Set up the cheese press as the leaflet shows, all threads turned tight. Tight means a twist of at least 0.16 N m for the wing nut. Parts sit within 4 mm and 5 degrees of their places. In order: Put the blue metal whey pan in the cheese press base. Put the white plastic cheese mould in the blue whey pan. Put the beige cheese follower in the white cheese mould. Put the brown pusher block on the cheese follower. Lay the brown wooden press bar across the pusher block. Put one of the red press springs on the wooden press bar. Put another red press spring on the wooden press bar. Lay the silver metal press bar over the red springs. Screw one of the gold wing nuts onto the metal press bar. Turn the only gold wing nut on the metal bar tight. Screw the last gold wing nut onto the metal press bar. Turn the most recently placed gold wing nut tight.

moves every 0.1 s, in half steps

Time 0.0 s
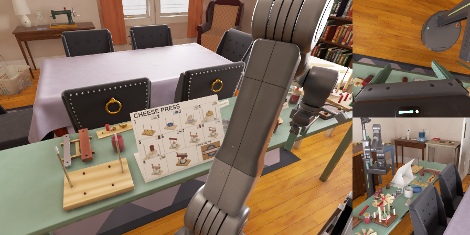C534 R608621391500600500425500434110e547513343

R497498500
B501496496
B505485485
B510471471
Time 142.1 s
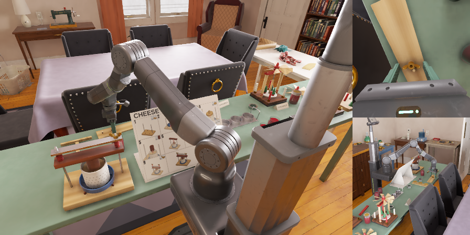C534 R416678482500600500525500403062e462559429

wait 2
R502498499500500500460
R502498499500500500460
R502498499500500500460
hold
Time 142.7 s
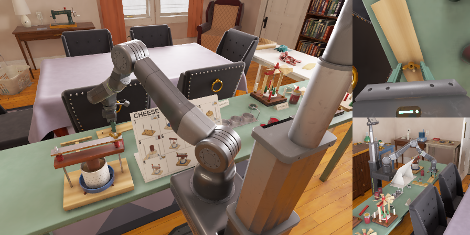C534 R416678482500600500525500403045e462559429

R502498499500500500460
R502498499500500500490
R502490499500500500490
R503478500501500502490
R503456500
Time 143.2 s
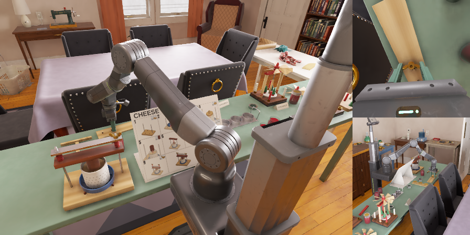C534 R416677482500600500525500403044e462557429

R504434499
R503412498
R502390496
R498384474
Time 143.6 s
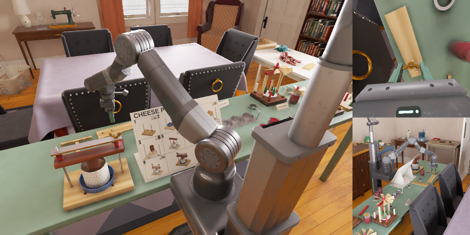C534 R416659482500600500525500403044e468548425

R491394436
R485410405499500498500
R482424389
R482436382
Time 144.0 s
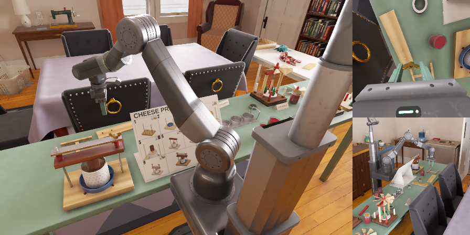C534 R413639465500600500525500403044e474535411

R482444379
R481446378
R480448376
R480448376
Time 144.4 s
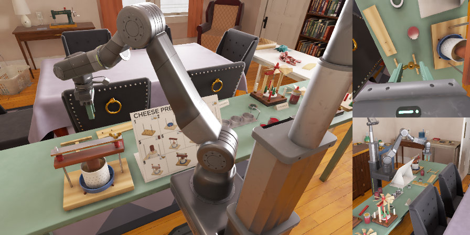C534 R408627438500600500525500403044e479526396

R481450378
R481448378498502501500
R480448376
R481450378
